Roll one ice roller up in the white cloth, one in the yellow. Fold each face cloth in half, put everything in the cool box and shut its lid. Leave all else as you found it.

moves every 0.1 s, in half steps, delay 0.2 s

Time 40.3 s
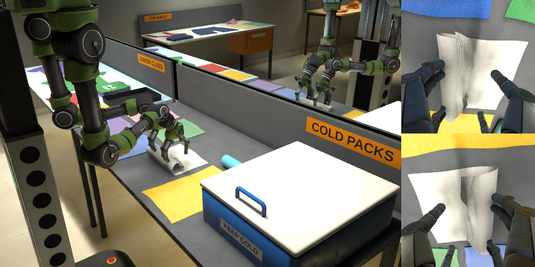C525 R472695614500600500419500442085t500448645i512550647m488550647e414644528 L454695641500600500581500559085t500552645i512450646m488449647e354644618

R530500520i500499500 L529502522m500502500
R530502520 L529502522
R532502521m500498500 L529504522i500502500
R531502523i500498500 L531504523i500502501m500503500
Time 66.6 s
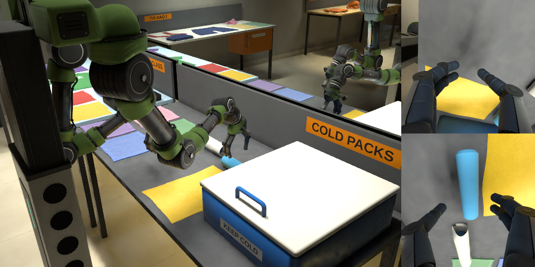C525 R539684600501600500420501440082t500450645i512549647m488549647e482639514 L453679603500600500566500575034t500526646i512475646m488475647e372652546

R500544493
R500552493500502500500
R500556493
R500556493
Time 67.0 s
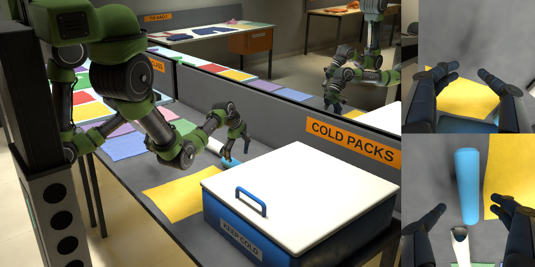C525 R539690600501600500420501440082t500450645i512549647m488549647e482639514 L453679603500600500566500575034t500526646i512475646m488475647e372652546

R500554493
R500546493
R500540493
R499526494
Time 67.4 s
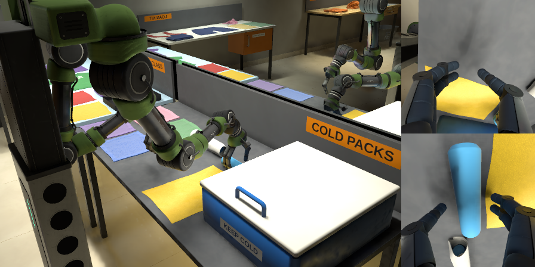C525 R539699599500600500419500441082t500450645i512549647m488549647e481640513 L453679603500600500566500575034t500526646i512475646m488475647e372652546

hold
hold
hold
hold
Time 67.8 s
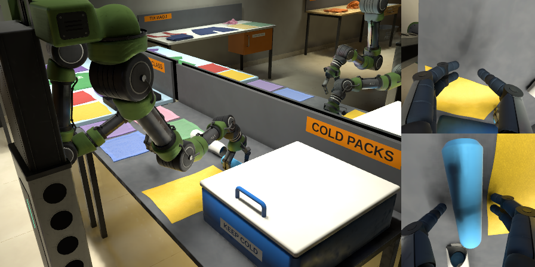C525 R539703598500600500419500441082t500450645i512549647m488549647e481640513 L453679603500600500566500575034t500526646i512475646m488475647e372652546

Rt500509500i500491500m500492500
Rt500512500i500488500m500488500
Rt500512500i500488500m500488500
Rt500512500i500488500m500488500
Rt500511500i500489500m500488500
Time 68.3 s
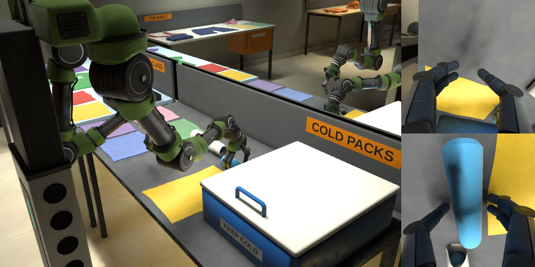C525 R539703598501600500419501441066t500458645i512541647m488541647e481640513 L453679603500600500566500575034t500526646i512475646m488475647e372652546

Rt500507499i500495499m500495499
Rt500514497i500490498m500490498
Rt500522493i500484496m500484496
Rt500523493i500482496m500483496
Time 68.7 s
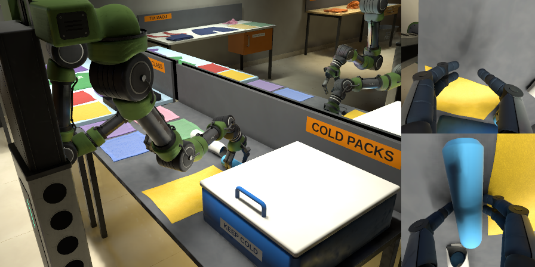C525 R539703598501600500419501441049t500467645i512533646m488532647e481640513 L453679603500600500566500575034t500526646i512475646m488475647e372652546

Rt500524492i500479495m500480495
Rt500523493
Rt500522493i500480495m500481495
hold
hold
hold
Rt500521494i500481496m500482496
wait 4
R499482497499502502500
R496466495
R494452491
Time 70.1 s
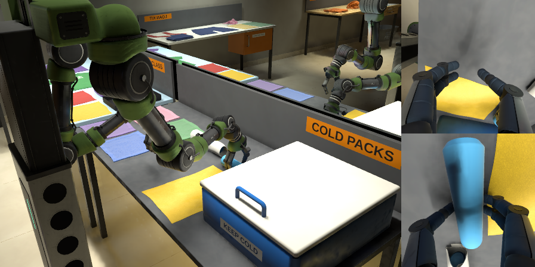C525 R539703598501600500419500441046t500469645i512532646m488532646e481640513 L453679603500600500566500575034t500526646i512475646m488475647e372652546

R489450488
R483456482
R474466477
R463476468
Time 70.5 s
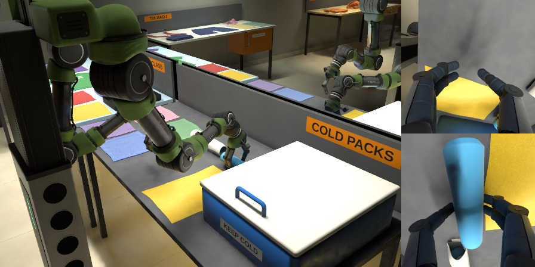C525 R538698597500600500419500442046t500469645i512532647m488532646e481641512 L453679603500600500566500575034t500526646i512475646m488475647e372652546

R452480461
R441484451
R430486445
R425488442
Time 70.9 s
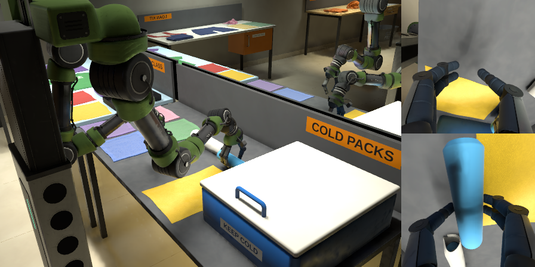C525 R533694593500600500419500442046t500469645i512532647m488532646e477644507 L453679603500600500566500575034t500526646i512475646m488475647e372652546

R422490440
R422492440
R424496441
R425498442
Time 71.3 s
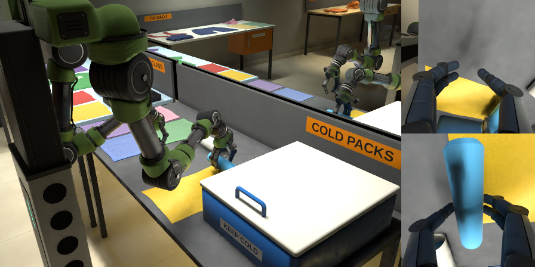C525 R522692585500600500419500442046t500469645i512532647m488532646e470649497 L453679603500600500566500575034t500526646i512475646m488475647e372652546

R425500442
R425502442t500520495
R427504443
R429506447
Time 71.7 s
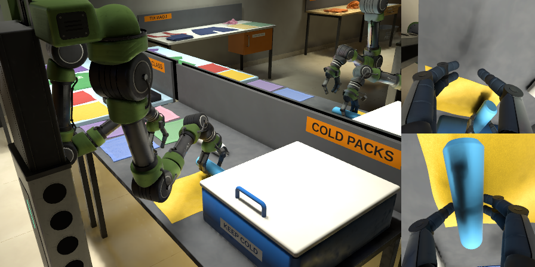C525 R510692575500600500419500442046t500469645i512532647m488532646e463652487 L453679603500600500566500575034t500526646i512475646m488475647e372652546

R435506450
R443508455
R449510461
R459516468i500483496m500484496
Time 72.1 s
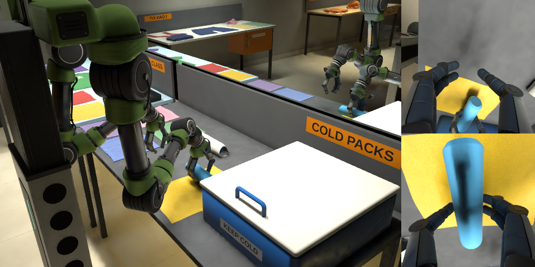C525 R499693567500600500419500442046t500468645i512532647m488531646e459654476 L453679603500600500566500575034t500526646i512475646m488475647e372652547

R466522474
R474528481
R479532485
R487524490
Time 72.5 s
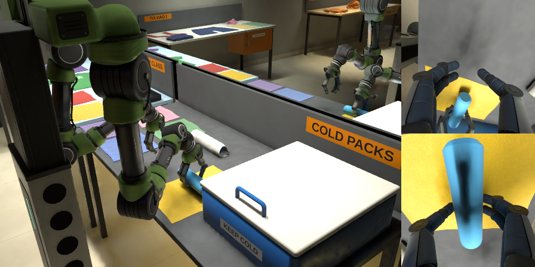C525 R492696562500600500419500442046t500468645i512532647m488531646e456654469 L453679603500600500566500575034t500526646i512475646m488475647e372652547

R493514493
hold
hold
hold
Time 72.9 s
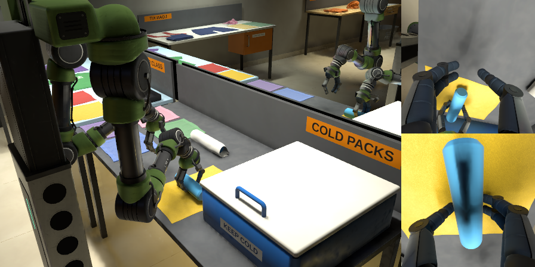C525 R489700560500600500419500442046t500468645i512532647m488531646e456654466 L453679603500600500566500575034t500526646i512475646m488475647e372652547

hold
R498500499
R498504499
R498508499
R499508497
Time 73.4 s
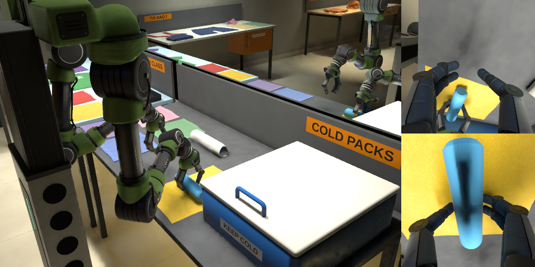C525 R489701560500600500419499442046t500468645i512532647m488531646e456654466 L453679603500600500566500575034t500526646i512475646m488475647e372652547

R499508497
R499508497
R499506497503500499500
hold
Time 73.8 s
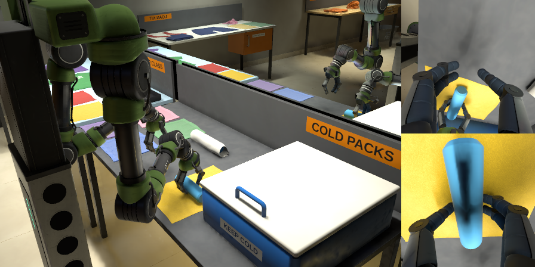C525 R489703560500600500419500442046t500468645i512532647m488531646e456654466 L453679603500600500566500575034t500526646i512475646m488475647e372652547

R498496499500500500500
hold
hold
hold
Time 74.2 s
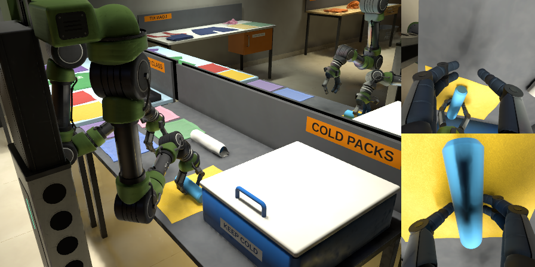C525 R489703560500600500419500442046t500468645i512532647m488531646e455654465 L453679603500600500566500575034t500526646i512475646m488475647e372652547

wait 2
R499500497t500517496i500485496m500486497
Rt500507499i500494499m500494499
Rt500499500i500501500m500501500
Rt500498500i500502500m500502500
Rt500497500i500503500m500503500
Rt500497500i500504500m500504500
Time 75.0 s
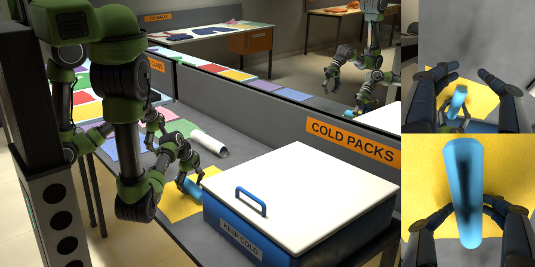C525 R489703560500600500419500442049t500467645i512533647m488532647e456654466 L453679603500600500566500575034t500526646i512475646m488475647e372652547

Rt500491500i500509500m500509500
hold
hold
Ri500502500
hold
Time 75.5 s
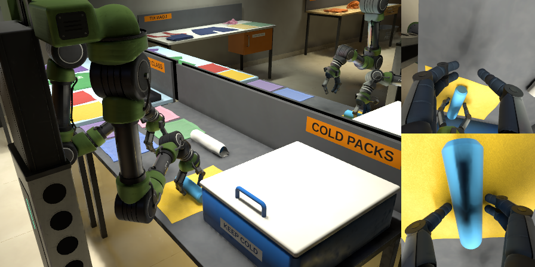C525 R489703560500600500419500442064t500459645i512540647m488540647e456654466 L453679603500600500566500575034t500526646i512475646m488475647e372652547

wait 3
R498498499
R498488499 L497500489500502500500
R498474499 L493502477500504500500
R498462496 L489504465500506500500
R496454495503498499500 L487504457500508500500
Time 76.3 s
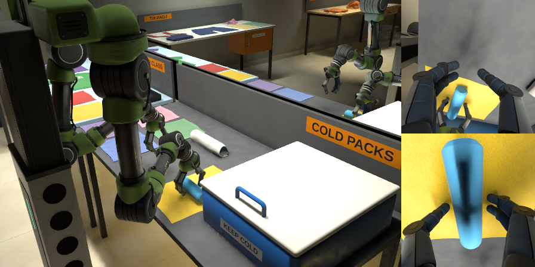C525 R489703560500600500419500442068t500457645i512542647m488542647e456654466 L453679603500600500566500575034t500526646i512475646m488475647e372652547

R494454494 L487506449500510500500
R494456491 L488510443500512500500
R491462485 L490512440500512500500
R485468474 L491514438498512499500
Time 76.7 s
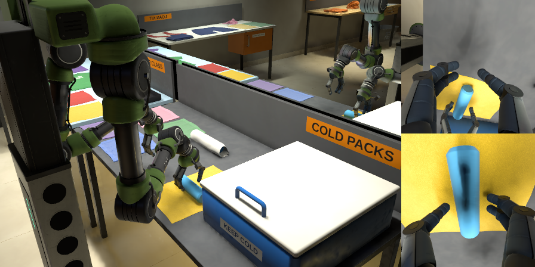C525 R489697559500600501419500441068t500457645i512542647m488542647e455654465 L451680597500600500569500572034t500526646i512475646m488475647e367650545

R479472459 L492516436498510499500
R471476444 L495518436498510499500
R467480435 L498522435500510500500
R467486432 L501524434500508500500
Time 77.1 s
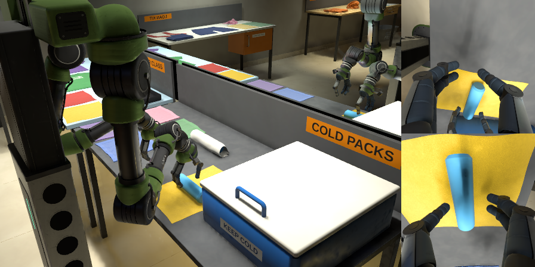C525 R487691556500600501419501441068t500457645i512542647m488542647e455654463 L450682587500600500574500568034t500526646i512475646m488475647e359648547

R467494435 L502528436500508500500
R468500442 L506528438500508500500
R469510448 L507530439498508499500
R469516451 L508534441
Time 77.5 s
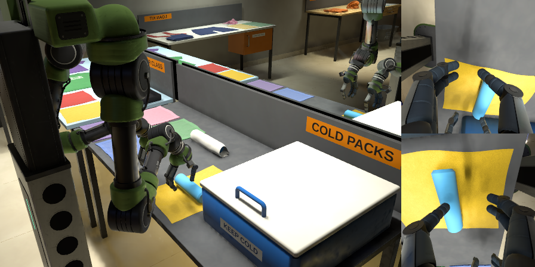C525 R482689546500600501419501441068t500457645i512542647m488542647e453653452 L450686577500600500577500564034t500526646i512475646m488475647e353646552

R472524454 L510534443498506499500
R471530456 L509534447
R473534460 L512534451500506500500
R475534464 L511532455
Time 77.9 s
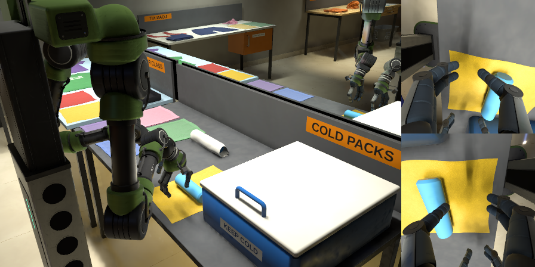C525 R477691538500600501419501441068t500457645i512542647m488542647e454650443 L451691568500600500579500561034t500526646i512475646m488475647e352646560

R478534470 L513530461
R481532474 L512526465500502500500
R486524482 L509520475
hold
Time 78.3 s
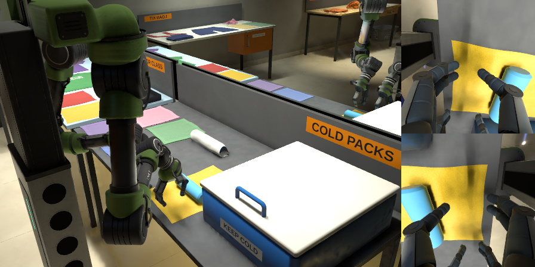C525 R473696532500600501419501441068t500457645i512542647m488542647e455648435 L453696560500600500581500559034t500526646i512475646m488475647e354647565

hold
hold
hold
hold
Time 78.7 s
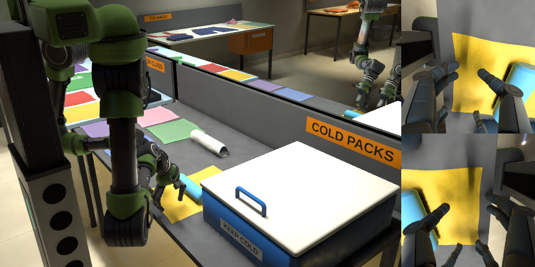C525 R471699530500600501419501441068t500457645i512542647m488542647e456647433 L454699557500600500581500559034t500526646i512475646m488475647e356647567

hold
R500502500 L502500501
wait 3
R500504500t500503500i500497500m500497500 L498504499
R500508500t500511500i500489500m500489500 L498508499
R500512500t500512500i500488500m500488500 L498512499
